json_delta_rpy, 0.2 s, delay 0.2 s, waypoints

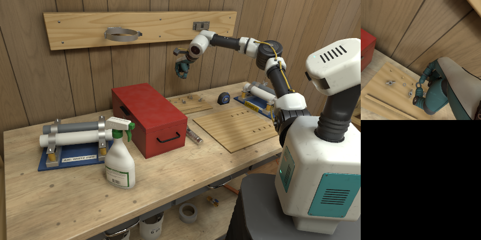R 462 -643 185, 1 -1 -100, 58 -82 1, 4, tips 18 31 107, 19 56 108, 7 44 65, -10 42 58, -21 41 53. Base. Camera 379 535 666, 4 -85 -53, -99 -10 8

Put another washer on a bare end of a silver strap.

{"arm": {"position": {"x": 4.6, "y": 65.8, "z": 40.2}, "rotation": {"roll": 0.4, "pitch": 0.3, "yaw": 1.8}, "grip": 0.00, "thumb": {"thumb_x": 0.3, "thumb_y": 2.5, "thumb_z": -1.4}, "index": {"index_x": 0.7, "index_y": -4.6, "index_z": -2.4}, "middle": {"middle_x": 0.0, "middle_y": 0.1, "middle_z": 0.0}, "ring": {"ring_x": -0.2, "ring_y": 0.2, "ring_z": -0.1}, "little": {"little_x": 0.4, "little_y": 0.0, "little_z": -0.2}}, "base": {"forward": -0.2, "left": 0.0, "turn_left": 0.0}}
